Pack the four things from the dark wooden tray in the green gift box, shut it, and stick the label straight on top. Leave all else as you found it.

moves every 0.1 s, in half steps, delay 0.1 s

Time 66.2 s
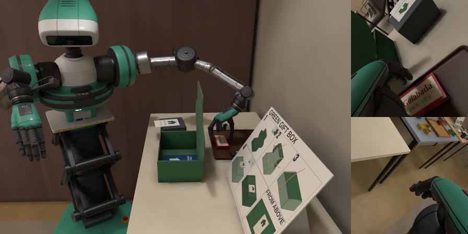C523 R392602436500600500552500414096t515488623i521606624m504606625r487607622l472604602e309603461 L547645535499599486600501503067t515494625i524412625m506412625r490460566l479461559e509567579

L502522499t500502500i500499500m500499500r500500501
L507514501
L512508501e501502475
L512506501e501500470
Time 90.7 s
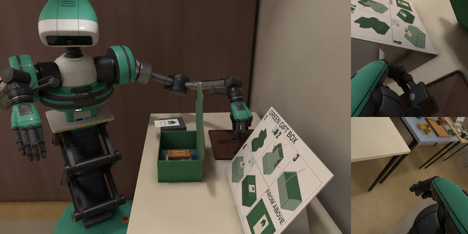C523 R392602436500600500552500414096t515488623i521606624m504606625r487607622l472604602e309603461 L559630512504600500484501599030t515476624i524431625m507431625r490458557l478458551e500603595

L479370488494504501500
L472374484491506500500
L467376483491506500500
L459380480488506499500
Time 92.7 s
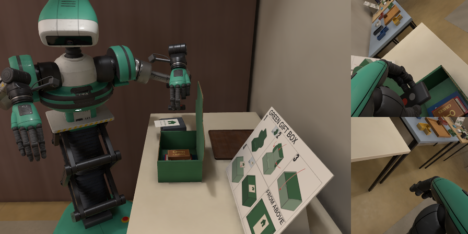C523 R392602436500600500552500414096t515488623i521606624m504606625r487607622l472604602e309603461 L496597497503600493501507600030t516476624i524431625m507431625r490458556l478458550e503599592

L495628485509498500500
L502624490
L511614495502500499500
L513596498
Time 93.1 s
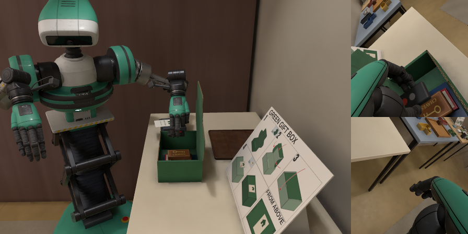C523 R392602436500600500552500414096t515488623i521606624m504606625r487607622l472604602e309603461 L496626494503600499499501600030t516476624i524431625m507431625r490458556l478458550e497607597

L507576501
L503556501
L500540500
L500526500
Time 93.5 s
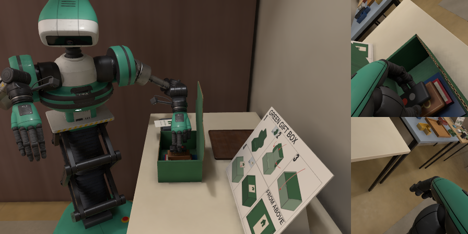C523 R392602436500600500552500414096t515488623i521606624m504606625r487607622l472604602e309603461 L497638494503600499499501600030t516476624i524431625m507431625r490458556l478458550e495610600

hold
hold
hold
L500500500t501483496i499508498m499508498
Lt500499500i500501500m500501500
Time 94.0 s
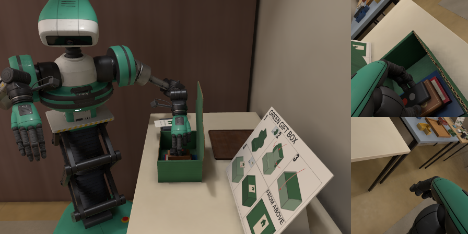C523 R392602436500600500552500414096t515488623i521606624m504606625r487607622l472604602e309603461 L497641494503600499499501600030t516476624i524431625m507431625r490458556l478458550e494611601

Lt500501500i500499500m500499500
L500494500t500501500i500498500m500498500
L500472500t500501500i500498500m500498500
L498444496t500502500i500497500m500498500
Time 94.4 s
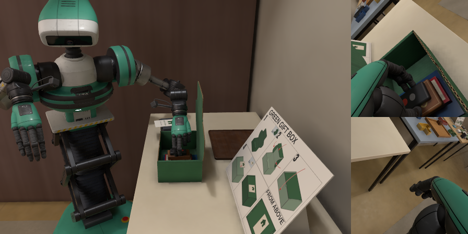C523 R392602436500600500552500414096t515488623i521606624m504606625r487607622l472604602e309603461 L497640494503600499499501600034t515479625i524429625m507429625r490458556l478458550e494611601

L489414481498496501500t500508500i500492500m500492500r500500503l500501503
L480398463496492500500t500512500i500487500m500487500r500501504
L471396445494484501500i500490500r500503504l501502506e521504410
L466406434489478501500r500501505l500501503
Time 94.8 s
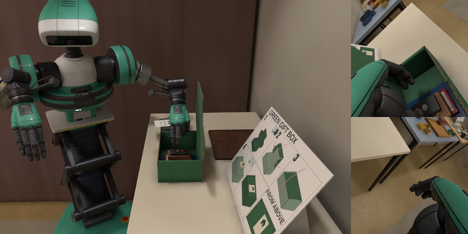C523 R392602436500600500552500414096t515488623i521606624m504606625r487607622l472604602e309603461 L495625491503600498496502600050t515486625i524421625m507421626r490458559l478459553e498609594

L467424441489478501500r500501504
L475444459491482500500r500499503l500500502
L488470479r500500502
Lr500500502
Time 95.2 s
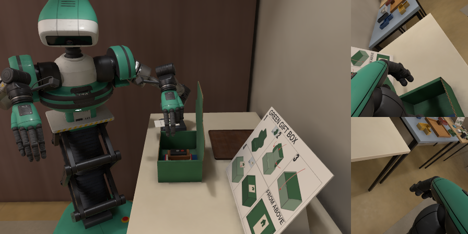C523 R392602435500600500552500414096t515488623i521606624m504606625r487607622l472604602e309603461 L489609479504600492482508598061t515491625i524415625m507415625r490460564l478460556e499609576

L500500500l500500502
hold
hold
Ll501501501 B500497505
B501492513
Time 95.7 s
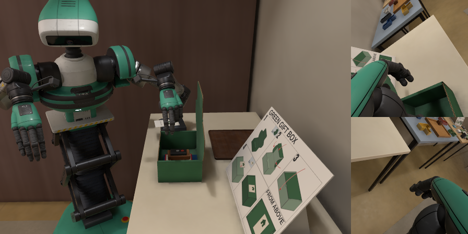C523 R392602436500600500552500414096t515488623i521606624m504606625r487607622l472604602e309603461 L488608478504600491481509598061t515491625i524415625m507415625r490460566l478460559e499609574

B503486523
B504480532
B505474542
B505467554
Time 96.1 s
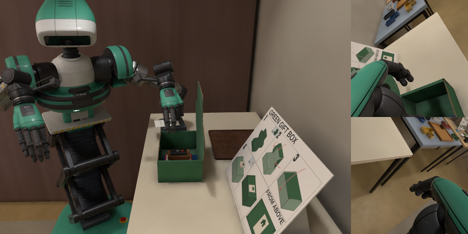C523 R395602433500600500556500417096t515488623i521606624m504606625r487607622l472604602e311603454 L489608480504600492476509597061t515491625i524415625m507415625r490460566l479461560e495609577

B507463560
B507460565
B509457571
B510454577
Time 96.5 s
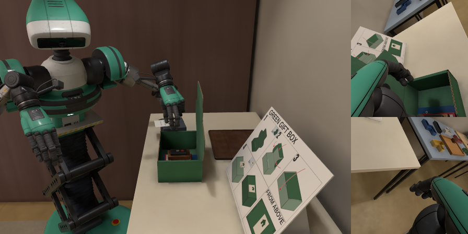C523 R405601427500600500569500428096t515488623i521606624m504606625r487607622l472604602e318603434 L490607490506600492460509591061t515491625i524415625m507415625r490460566l479461560e480609587

B512451581
B513449584
B513448585
B512448586
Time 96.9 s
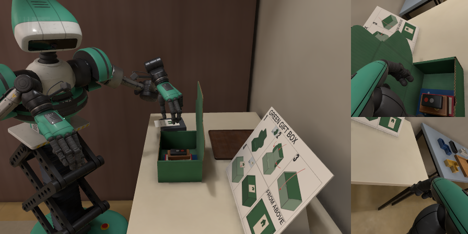C523 R421602421500600500584500445096t515488623i521606624m504606625r487607622l472604602e334603408 L489608501507600494440509580061t515491625i524415625m507415625r490460566l479461560e457609595

B512449586
B512450584
B511451581
B510453577
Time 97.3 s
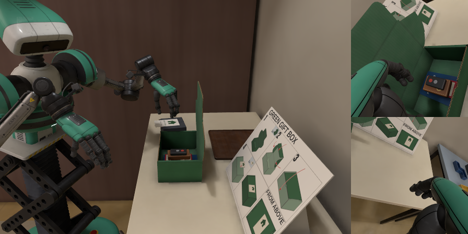C523 R438602419500600500594500467096t515488623i521606624m504606625r487607622l472604602e357603386 L485608514508600496423509563061t515491625i524415625m507415625r490460566l479461560e431609596

B509456571
B508460565
B507465558
B506470550
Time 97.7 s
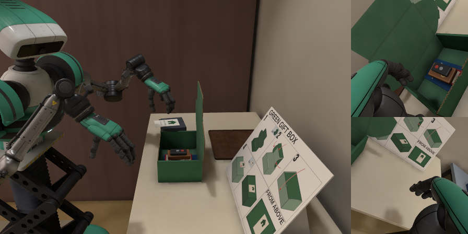C523 R453602421500600500599500487096t515488623i521606624m504606625r487607622l472604602e380603371 L479608523509600498412509546061t515491625i524415625m507415625r490460566l479461560e410609593

B505475541
B504480532
B503487522
B501493512
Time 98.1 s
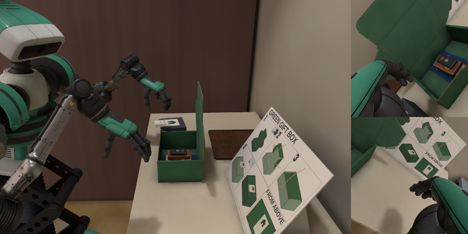C523 R462602423500600500600500500096t515488623i521606624m504606625r487607622l472604602e398603365 L475608528509600499406509534061t515491625i524415625m507415625r490460566l479461560e396609588

hold
hold
hold
hold
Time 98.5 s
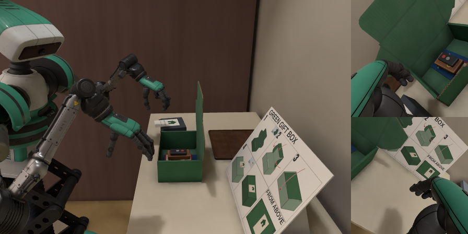C523 R463602424500600500600500502096t515488623i521606624m504606625r487607622l472604602e399603365 L475608529509600499406509533061t515491625i524415625m507415625r490460566l479461560e396609588

hold
hold
Ri501500500r500492501l500499501
Ri502500500m501500500r500462496l502480507
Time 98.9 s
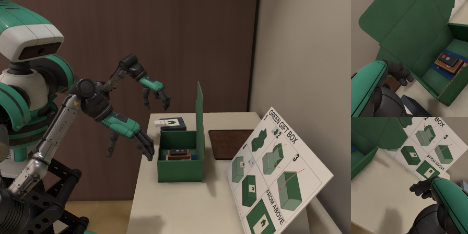C523 R463602424500600500600500502096t515488623i521606624m504606625r487607622l472604602e399603365 L475608529509600499406509533061t515491625i524415625m507415625r490460566l479461560e396609588

Rm502500500r502438471l505448498
Ri502500500m502500500r502448450l507438471
Rr503476452l505460452
Rr501496474
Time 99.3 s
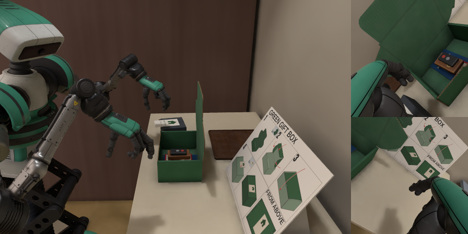C523 R463602424500600500600500502096t515488623i523605624m506606625r489544593l477551599e398603365 L475608529509600499406509533061t515491625i524415625m507415625r490460566l479461560e396609588

Rl500501483
Rr500500498l501500498
R512500503509502500500t500505501i500491501m500494500r500500499l500501498e509498505 L505492493498498496500t500495500i500506500m499506500
R539498508522504500500t500511501i500486501m500489500e512494506 L523474482497492488500t500489500i500511500m499511500
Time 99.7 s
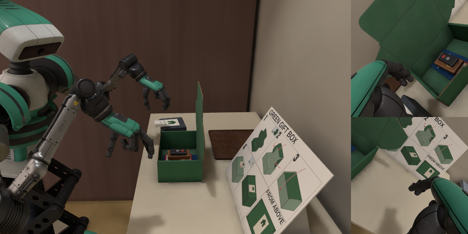C523 R463602424500600500600500502096t515488623i524605624m506606625r490540567l479538561e398603365 L475608529509600499406509533061t515491625i524415625m507415625r490460566l479461560e396609588

R574494515539508499500t500511501i500487500m500488500e522508518 L542448468494486483500t500489500i500512500m500512500
R604494523554512496500t500513500i500489500m500488500 L558426454491482478500t500489500i500505500m500507500
R622494527564514495500t500512500i500488500m500488500 L564410444493480477500t500497500i500505500m500505500
R628496529568516494500t500513500i500488500m500488500 L567402441495480480500t500497500m500503500
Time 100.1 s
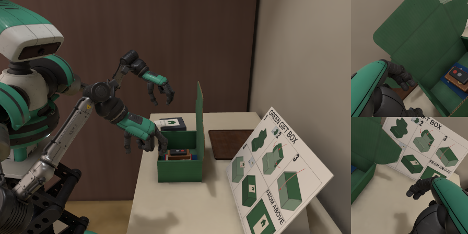C523 R477600428501597524600500497075t515501624i524589625m506593625r490540566l478539560e401604367 L483598523520598496405520524037t515480625i524427625m506427625r490460566l479461560e405608582

R627496532567516492500t500512500i500488500m500488500 L566400439497480484500t500498499m500502499
R626500535566516490500t500511500i500489500m500488500 L568402438497480488500t500487497i499506499m500506498r500500498l500499498
R611502535560514491500t500510500i500495500m500488500 L577412438499480494500t500498500i500501500m500501500r500500501l500500499
R586506531549512492500t500508500i500496500m500495500 L587424438498482501500t500493499i499504499m500504499r500500499l500500499
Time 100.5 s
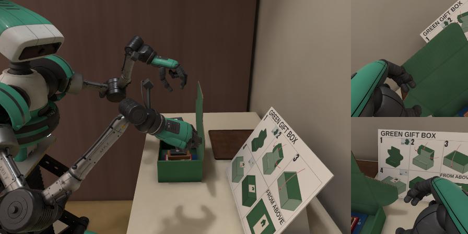C523 R504598435509576565599500486044t515516624i524573625m506577625r490540566l478539560e409612379 L498578510530595497405530510027t515474624i524431625m506432624r490460565l479461559e423598566

R553504523532510493500t500503500m500496500 L585448446500486504500t500505501i500498500m500497501r500500501l500500501
R523502511t500499500i500499500m500499500 L569480460499490507500m500498501
Rt500505499i499496499m500496499r500500499l501500499 L545502478500494504500
Rt500502500i500499500m500499500r500500499l501500500 L519508493
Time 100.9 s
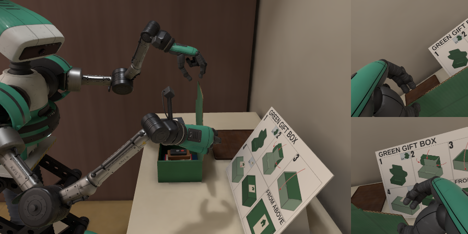C523 R517598440516558580598501481033t515522624i524570625m506570625r490540566l478539560e412616387 L515567499527596500404527500027t515473624i523432625m506431625r490460566l479461559e434582548

Rt500505499i500498499m500498499
Rt500499500i500502500m500501500r500500501
hold
hold
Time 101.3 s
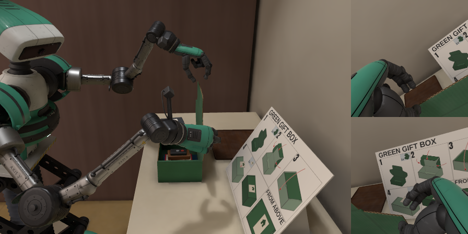C523 R517598441516558580598500480027t515526624i524568625m506568625r490540566l479539560e412616387 L518568498526596501404526499029t515475624i524431625m506431625r490460566l479461560e434581546

hold
R494500501 L494502501
L492504502
hold
hold
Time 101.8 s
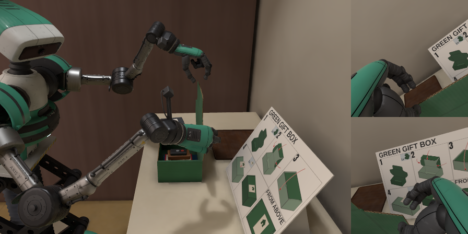C523 R517598441516558580598500480030t515524624i523569625m506569625r490540566l479539560e412616387 L517568499526596501404526499029t515475624i524431625m506431625r490460566l479461560e434582547

hold
L496514500t500496501i500503501m500505500
L496528500
L496538502t500495500i500505500m500505500
L496540502t500494500i500507500m500505500
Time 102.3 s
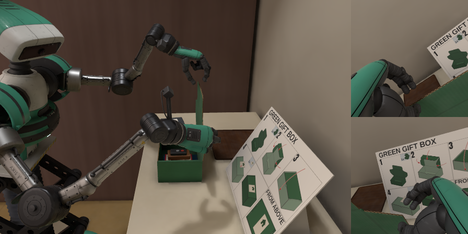C523 R517598441516558580598500480030t515524624i523569625m506569625r490540566l479539560e412616387 L517571499527596501404527499024t515473625i524433626m506435626r490460566l479461560e434584547

L496538502t500494500i500506500m500505500
L496534500t500495500i500506500m500506500
L496520500t500495500i500507500m500506500
Lt499494500i500506500m500506500
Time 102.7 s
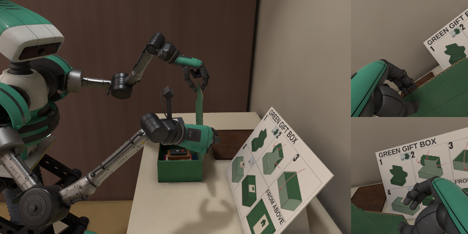C523 R517598441516558580598500480030t515524624i523569625m506569625r490540566l479539560e412616387 L517578499526596501404526499010t516466625i524441626m506441626r490460566l479461560e432589549

Lt499494500i500507500m500506500
Lt500494499i500505499m500505499
R496502500 Li499504498m500502498
L496502500t501490496i498506497m500503497r500500498l500500498
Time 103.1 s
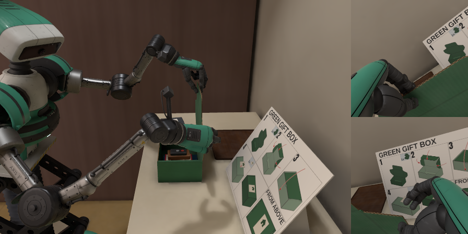C523 R517598441516558580598500480030t515524624i523569625m506569625r490540566l479539560e412616387 L517579499526596501404526499001t515462625i524446627m506447626r490460566l479461560e432590549

L489504501500500487500t502482493i498505497m500504497r500500497l501500497
L479508502499500471500i499505497
L468512502501502457500t503483494i499505497m499503499r500500497l501499497e469554546
L463518502501500448500i499505497r500500497e459560553
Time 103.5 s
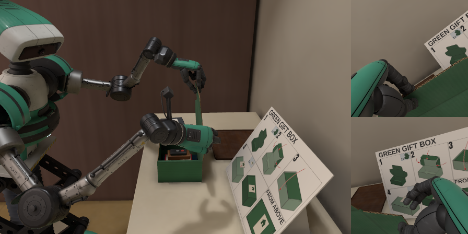C523 R517598441516558580598500480030t515524624i523569625m506569625r490540566l479539560e412616387 L515579499538592500408538499000t514463625i523449626m507448624r490460563l479461557e429596555

L461526501502500444500
L461534501502500444500i498506497r500500497l500500498
L463542502502502445500
L467550501502500445500
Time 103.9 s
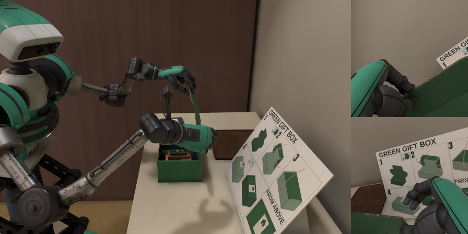C523 R517598441516558580598500480030t515524624i523569625m506569625r490540566l479539560e412616387 L509581499567574501426567499000t515462625i524448626m506448624r490460560l479460554e421606563

L470558501502500445500i499507496r500499498l500499498
L472564502501500448500e435556518
L479566502502502454500e449544509
L487562500503502465500t501489496i497510496m500508497r499499499l500499499e464532500
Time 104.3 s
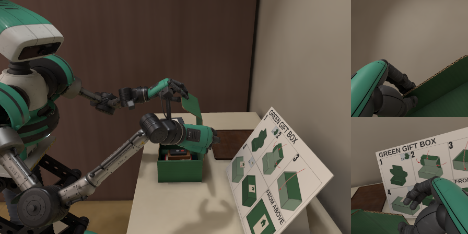C523 R517598441516558580598500480030t515524624i523569625m506569625r490540566l479539560e412616387 L503589499590544501456590499000t516459624i524446626m506445625r491459558l479459552e408618570

L493544499502500481500
hold
L500510500m499506497r500498499
hold
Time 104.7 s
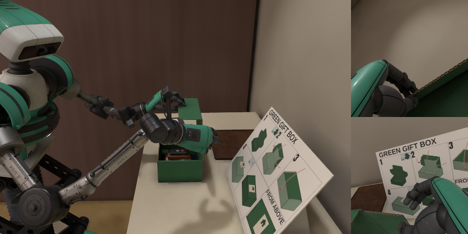C523 R517598441516558580598500480030t515524624i523569625m506569625r490540566l479539560e412616387 L502595499596529501471596500000t516460624i524446626m506446625r490459557l478458551e402623570

L500508500t500490496i498507497m500504498r500499500
L496514497500500504500t500497499i500502499m500502500r500501500
L493522495500500509500t500501500i500499500m501500500
L491528495501502515500i500499500m500499500r500501500
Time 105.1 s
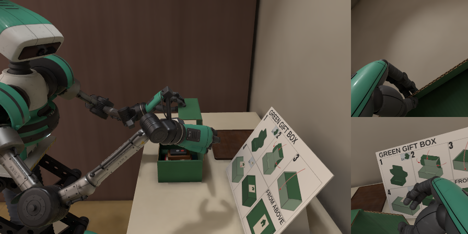C523 R517598441516558580598500480030t515524624i523569625m506569625r490540566l479539560e412616387 L501596499596529501471596500000t515461624i524446626m506446625r490457556l478458551e402623570

L494532496501502520500t501501500i500499500m500499500
L496534497500500522500t501501499i500499499m500499499
L501536497499500525500t500504499i500495499m500498498r500501502l500501501
L504534498499500525500t500509499i500488500m500493498
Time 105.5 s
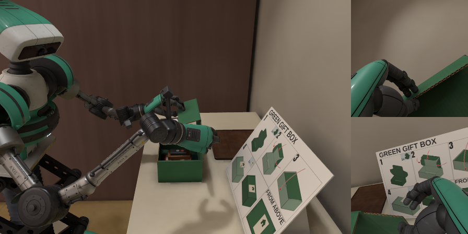C523 R517598441516558580598500480030t515524624i523569625m506569625r490540566l479539560e412616387 L500602499591542501458591500012t516467625i524440626m507438627r490458556l478458551e401623570

L504530498500500522500t500512499i500487499m500492498r500501506l501502505
L502522499500500518500i499491498m499494498l500501503
L495512498500500513500t500503500i499499499l501501505
L471500501500500509500t500499500i500502500r500500502l500501504e504494505
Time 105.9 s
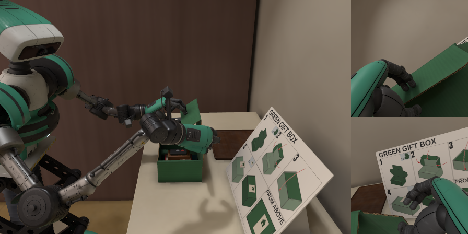C523 R517598441516558580598500480030t515524624i523569625m506569625r490540566l479539560e412616387 L500607498585552501448585499035t515477624i524428625m506426625r490460562l479460555e401623570

L449488505i500503501m500503500r500500502e494492516
L434470523499500503500t499498500i500504500m500503500r500500502
L438460546494502505500i500504500m501504500r500500502
L470488570477506518500i500504500l501500501
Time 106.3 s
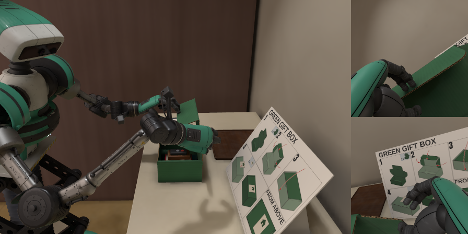C523 R517598441516558580598500480030t515524624i523569625m506569625r490540566l479539560e412616387 L492604500583556501444583499033t515476624i524429626m506428624r490460564l478461559e399622574

L508524590459508531500i500502500m500502501
L531532605450510535500i500499500m500500501e453440572
L539514612449510536500e459424571
L543492612449510538500e475414559
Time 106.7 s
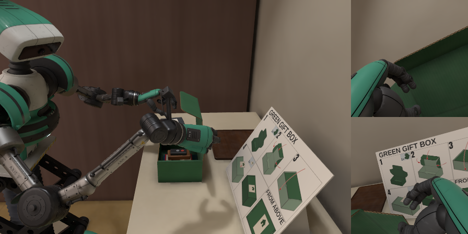C523 R517598441516558580598500480030t515524624i523569625m506569625r490540566l479539560e412616387 L491606516571568482430570484029t515476624i524432626m506431625r490460566l479461560e389613589

L548476608450512540500
L551468595454514538500
L554466585457514534500
L559476571457516534500e561512475
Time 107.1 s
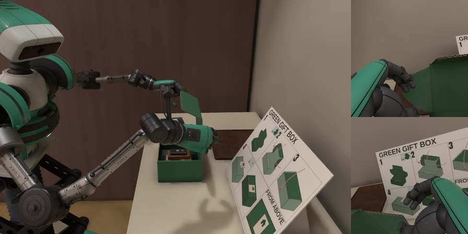C523 R517598441516558580598500480030t515524624i523569625m506569625r490540566l479539560e412616387 L501603536549573452413540472030t515475624i524431626m506431625r490460566l479461560e383595600

L562486559455518535500e586538452
L551500533458520532500e593538444
L537506511465516524500
L517512498478510515500
